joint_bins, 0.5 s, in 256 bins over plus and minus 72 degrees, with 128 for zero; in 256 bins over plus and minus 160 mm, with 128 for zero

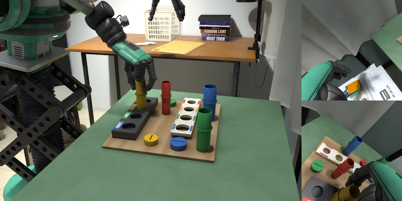R joints -36 131 30 125 55 -50 96, 502 -214 98, 1 -1 -100, 99 -15 1, 23, tips 16 26 124, 24 65 126, 6 64 125, -10 43 56, -22 42 51. L joints 97 56 -70 123 65 -90 63, 494 154 240, 0 0 -100, -100 0 0, 96, tips 15 12 123, 21 -106 124, 4 -106 125, -13 -107 122, -28 -104 102. Torso joints 209. Camera 736 -928 378, -25 88 -40, 96 26 -3

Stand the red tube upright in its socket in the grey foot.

128 128 128 128 128 128 128 125 128 121 128 128 136 128 128 137 128 128 127 133 128 127 132 128 128 128 128 128 128 128 255 128 128 128 128 128 128 128 128 128 128 128 128 128 128 128 128
